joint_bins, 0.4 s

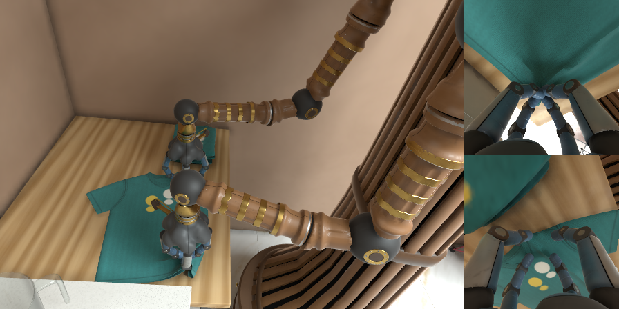R joints 22 10 -43 86 7 -94 -83, 583 -112 33, 0 0 -100, -25 97 0, 59, tips 0 -40 179, 40 0 179, 0 39 179, -39 0 179. L joints -50 -6 43 102 4 -97 114, 507 222 48, 0 0 -100, 29 -96 0, 5, tips 0 13 174, 5 1 169, 3 -11 173, -12 -1 174. Torso joints 588. Camera 415 692 827, 1 -77 -63, -99 -10 12

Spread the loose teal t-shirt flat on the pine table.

128 127 129 124 129 133 127 88 128 126 128 129 128 128 128 131 128 126 128 128 126 131 125 125 125 127 131 0 128 128 128 128 128 128 128 128 128 128 128 128 128
